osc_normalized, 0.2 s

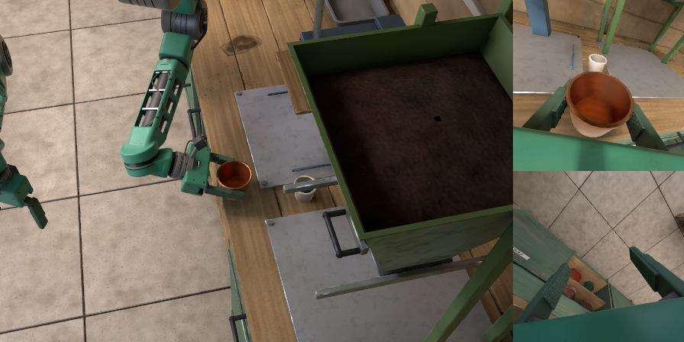R 400 45 123, 0 0 -100, 0 -100 0, 104. L 137 468 70, -23 92 -33, 97 25 0, 76. Base. Camera 874 703 1177, -57 -15 -81, -28 96 1

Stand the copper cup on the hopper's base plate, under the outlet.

[0.000, 0.000, 0.000, 0.000, 0.000, 0.000, -1.00, 0.102, 0.258, -0.006, 0.000, -0.001, 0.043, -0.33, 0.000, 0.000, 0.000]
